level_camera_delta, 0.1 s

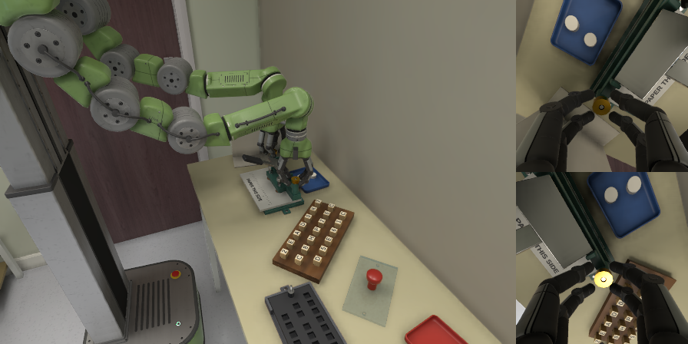R 91 614 851, -1 100 0, 99 0 -12, 21, tips 18 -19 147, 18 19 147, -18 19 147, -18 -19 147. L 29 614 1027, 0 100 0, -63 0 -77, 22, tips 18 19 146, 18 -19 147, -18 -19 147, -18 19 147. Base. Camera 1514, -2 57 82, 100 4 0

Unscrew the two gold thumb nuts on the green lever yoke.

R501500500500500500491t500505500i500494500m500494500r500506500 L500500500500500500491t500495500i500505500m500505500r500496500 B500500500
